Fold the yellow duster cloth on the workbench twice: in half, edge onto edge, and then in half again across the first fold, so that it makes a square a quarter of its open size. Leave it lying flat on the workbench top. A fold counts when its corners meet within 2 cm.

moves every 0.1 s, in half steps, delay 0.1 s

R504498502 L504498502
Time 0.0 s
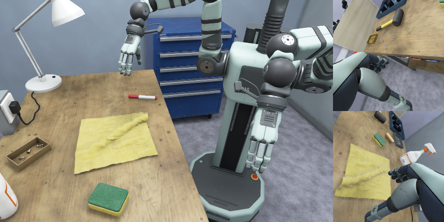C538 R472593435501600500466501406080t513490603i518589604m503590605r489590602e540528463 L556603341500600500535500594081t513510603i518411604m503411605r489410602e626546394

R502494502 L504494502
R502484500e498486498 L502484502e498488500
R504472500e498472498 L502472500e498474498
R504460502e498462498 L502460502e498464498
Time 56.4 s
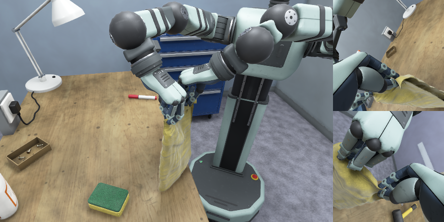C538 R505579342500600500583500444000t513532605i521542605m505542605r491536546e507543419 L515579361485599503597516479000t511468605i521461605m503460606r491464547e610537383

R485510515e492518500 L485510513502500502500
R479508519 L481508517
R477508521 L477508519502500504500
R475510523 L475512521502500508500
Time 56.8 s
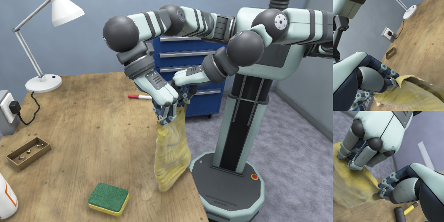C538 R500582345501600500583500444000t513532605i521542605m505542605r491536546e505545420 L510581364484599504596517479000t511468605i521461605m503460606r491464547e607539384

R473514524 L473516522501500512500
R471520524 L473520522501500514500
R468528526 L471528524503500514500
R466538526 L469536522503500516500
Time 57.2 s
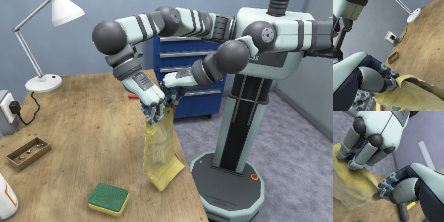C538 R493585349500600500583500444000t513532605i521542605m505542605r491536546e502546423 L503585368475597505594525479000t511468605i521461605m503460606r491464547e605543384

R469546524 L469548524503500518500
R471554524 L473556522503500518500
R475560521 L477562519503500516500
R479564519 L479566517503500514500
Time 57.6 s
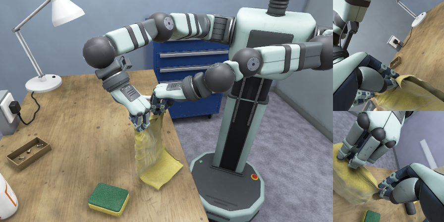C538 R485596354501600500583500444000t513532605i521542605m505542605r491536546e498551425 L495596373463593508591537480000t511468605i521461605m503460606r491464547e604553382

R483564517e492548500 L483566515503500512500
R487562515 L487562511502500508500
R491556512 L491556510500500506500
R495544510 L496546508500500504500
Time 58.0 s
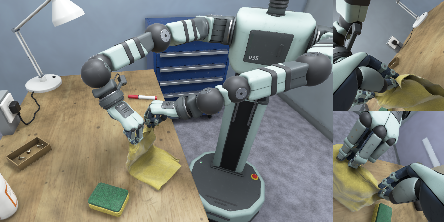C538 R480611357500600500583500444000t513532605i521542605m505542605r491536546e495560426 L490611376457590509588544481000t511468605i521461605m503460606r491464547e601565383

R502524506 L500524506
R506506504500500502500 L504506504
R508498504
L506498502
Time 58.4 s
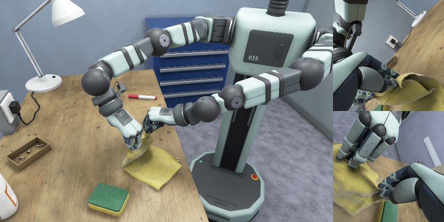C538 R479616357500600500583500444000t513532605i521542605m505542605r491536546e495563426 L489616376455589509587546481000t511468605i521461605m503460606r491464547e599569385

hold
hold
hold
R522500495 L520500493498500494500
R539506484500502500500 L539502482497500488500e515492487
